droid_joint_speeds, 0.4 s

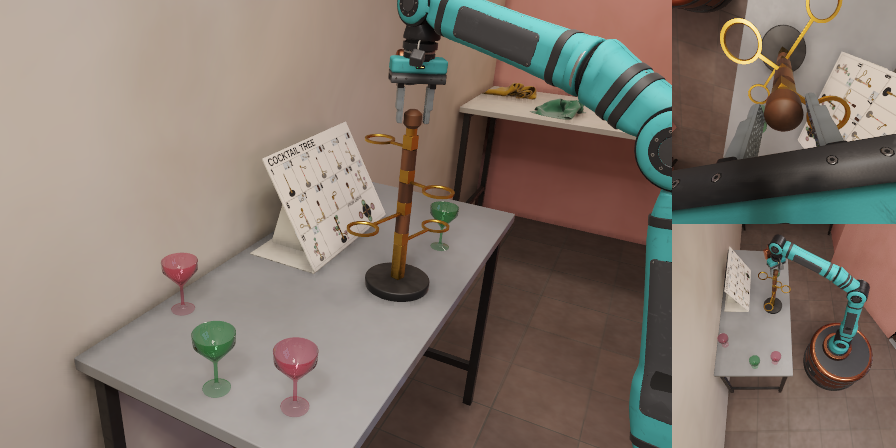R joints 0 6 74 0 100 37, 701 0 406, 0 0 -100, 60 80 1, 46. Camera -118 902 707, 69 -59 -42, -64 -77 4

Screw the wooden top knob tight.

[0.00, 0.00, 0.00, 0.00, 0.00, -2.06, 0.58]
